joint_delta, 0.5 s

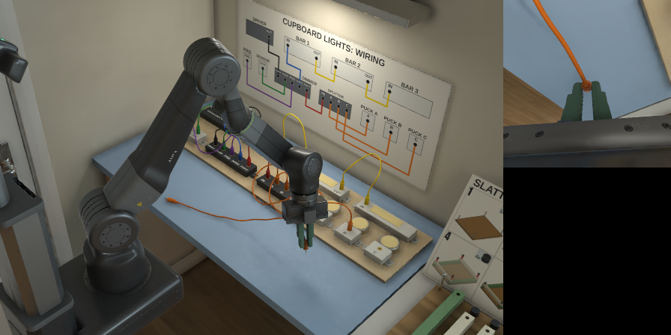R joints 20 45 94 -22 46 -62, 463 -277 96, -14 -23 -96, 84 -54 0, 11. Torso joints 503. Camera -469 -955 1233, 57 54 -61, 69 -72 1

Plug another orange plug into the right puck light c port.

R676555270914585280489
